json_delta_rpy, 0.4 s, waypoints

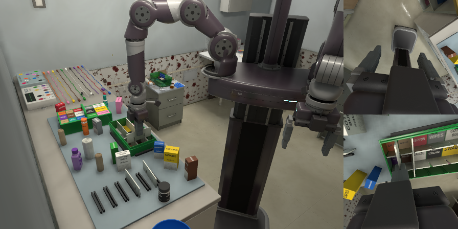R 151 -494 97, 0 -1 -100, -63 -78 1, 2. L 336 99 299, 0 0 -100, 0 -100 0, 94. Base. Camera 977 -102 718, -83 -24 -50, -29 96 2

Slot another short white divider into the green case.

{"right": {"position": {"x": -0.6, "y": 0.4, "z": -3.7}, "rotation": {"roll": 0.0, "pitch": -0.2, "yaw": 0.0}, "grip": 0.03}, "left": {"position": {"x": -0.3, "y": 0.4, "z": 0.0}, "rotation": {"roll": 0.1, "pitch": 0.0, "yaw": 0.0}}, "base": {"forward": -0.1, "left": -0.1, "turn_left": 0.0}}
